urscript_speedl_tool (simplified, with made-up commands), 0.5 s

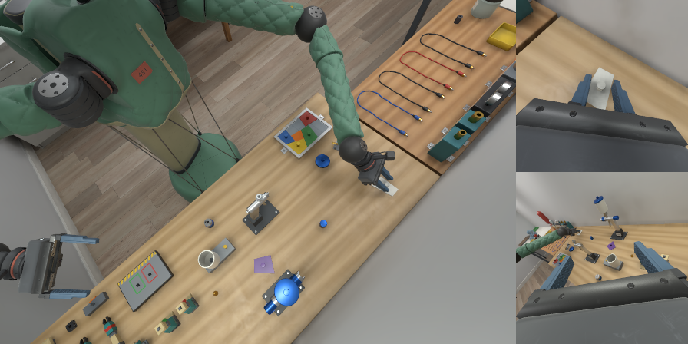R -477 561 20, 94 33 -5, -14 27 -95, 110. L 362 878 310, 67 65 -36, -47 0 -88, 38. Base. Camera 911, -11 91 39, 99 12 0

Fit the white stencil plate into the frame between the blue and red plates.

right: speedl(in_tool([0.000, -0.001, -0.001, 0.00, 0.00, 0.00]), a=5)
right: rq_move(0)
left: speedl(in_tool([-0.009, -0.001, 0.011, 0.00, 0.00, 0.00]), a=5)
left: rq_move(254)
set_base([0.000, 0.000, 0.000])
